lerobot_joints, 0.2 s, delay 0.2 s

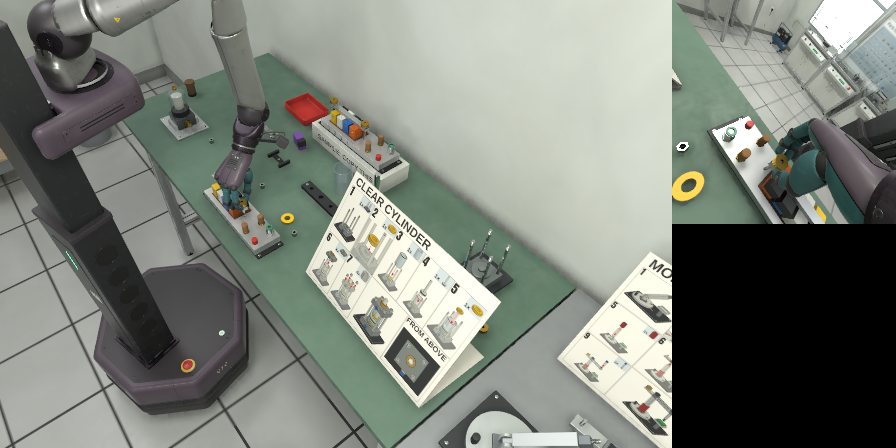R joints 54 70 9 105 120 -48 0, 200 -290 87, -2 0 -100, -99 -15 2, 20, tips 14 29 124, 24 64 126, 6 63 125, -10 43 56, -22 42 51. Torso joints 904. Base. Camera -353 -1029 1009, 52 40 -75, 61 -79 0
{"j1.pos": 53.7, "j2.pos": 70.3, "j3.pos": 8.7, "j4.pos": 105.0, "j5.pos": 120.2, "j6.pos": -47.6, "j7.pos": 0.2, "grip.pos": 21, "thumb_x.pos": 14.3, "thumb_y.pos": 28.6, "thumb_z.pos": 124.4, "index_x.pos": 23.9, "index_y.pos": 64.1, "index_z.pos": 125.6, "middle_x.pos": 5.9, "middle_y.pos": 62.9, "middle_z.pos": 125.3, "ring_x.pos": -10.4, "ring_y.pos": 43.4, "ring_z.pos": 55.5, "little_x.pos": -22.0, "little_y.pos": 41.6, "little_z.pos": 50.8, "t1.pos": 904.5, "forward.pos": 0.0, "left.pos": 0.0, "turn_left.pos": 0.0}

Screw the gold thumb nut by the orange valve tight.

{"j1.pos": 40.5, "j2.pos": 70.0, "j3.pos": -2.0, "j4.pos": 116.6, "j5.pos": 85.5, "j6.pos": -36.3, "j7.pos": 11.0, "grip.pos": 36, "thumb_x.pos": 15.3, "thumb_y.pos": 21.5, "thumb_z.pos": 124.4, "index_x.pos": 24.0, "index_y.pos": 71.5, "index_z.pos": 125.7, "middle_x.pos": 5.9, "middle_y.pos": 71.9, "middle_z.pos": 125.3, "ring_x.pos": -9.8, "ring_y.pos": 40.1, "ring_z.pos": 62.3, "little_x.pos": -21.7, "little_y.pos": 40.0, "little_z.pos": 55.6, "t1.pos": 904.5, "forward.pos": -0.1, "left.pos": 0.0, "turn_left.pos": 0.0}
